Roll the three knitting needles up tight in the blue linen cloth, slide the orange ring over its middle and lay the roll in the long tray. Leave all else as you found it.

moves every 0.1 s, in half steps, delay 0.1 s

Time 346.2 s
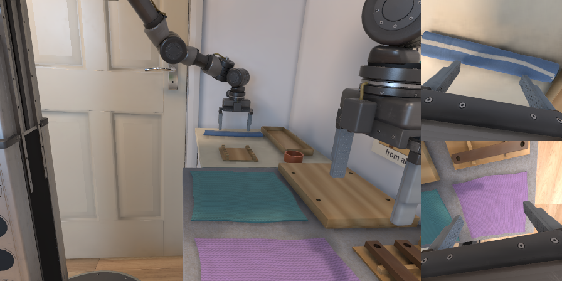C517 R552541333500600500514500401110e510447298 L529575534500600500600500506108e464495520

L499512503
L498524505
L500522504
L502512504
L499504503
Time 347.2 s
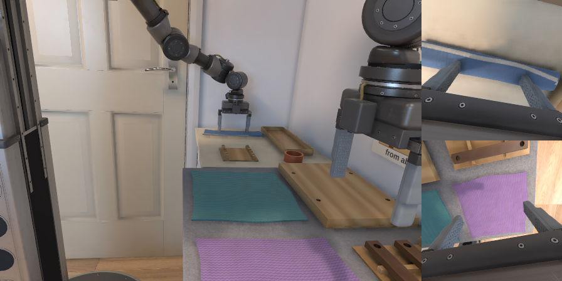C517 R552541333500600500514500401110e510447298 L529579542500600500600500506108e467491524

L497502535e505490511
L498498514
L499486503
L501476497
L499480498
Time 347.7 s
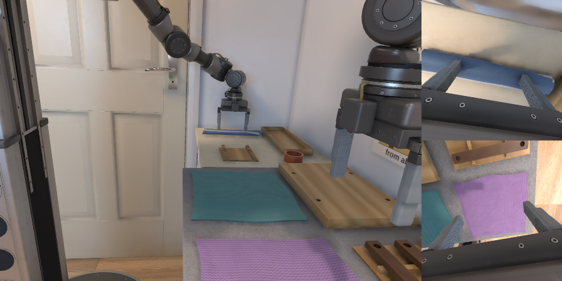C517 R552541333500600500514500401110e510447298 L529576547500600500600500506108e466490526

hold
hold
hold
hold
L502498499e508486512
Le516474519
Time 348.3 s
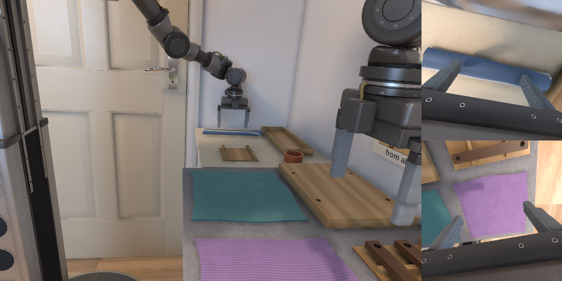C517 R552541333500600500514500401110e510447298 L529575546500600500600500505108e467489527

Le520468522
Le520470519
Le520470514
Le521472512
Le522472509
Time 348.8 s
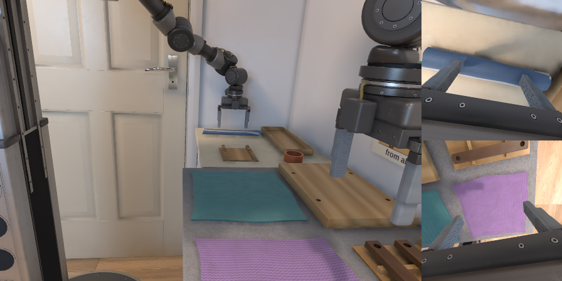C517 R552541333500600500514500401110e510447298 L529575546500600500600500506108e472482531

L498500501e521476505
Le520476504
Le519478502
Le518480500
Le517482498
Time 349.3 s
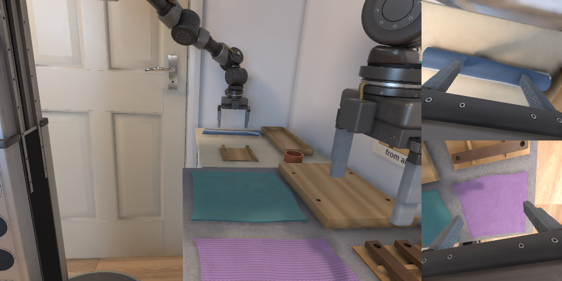C517 R552541333500600500514500401110e510447298 L529575546500600500600500506108e477476532

Le515484499
Le512484501
hold
Le510486502
Le511482504
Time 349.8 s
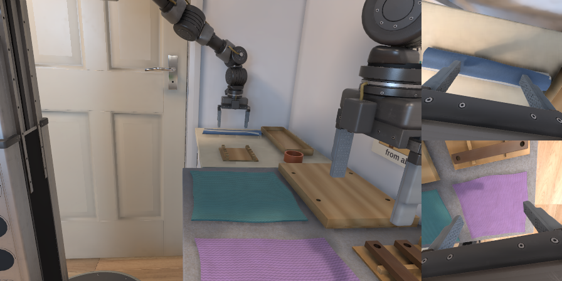C517 R552541333500600500514500401110e510447298 L529576546500600500600500506108e480472532

Le510482506
Le507484505
Le507482505
Le508480507
Le508480507
